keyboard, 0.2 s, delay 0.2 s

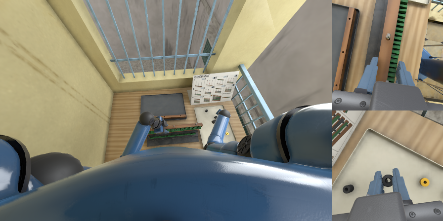R 491 893 399, 38 84 39, 71 0 -70, 21. L -1 724 220, 43 90 4, 10 0 -100, 37. Base. Camera 988, 0 90 44, 100 0 0

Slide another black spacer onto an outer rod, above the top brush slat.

R> a25 r35 s13 x21 L> f13 s1 x37
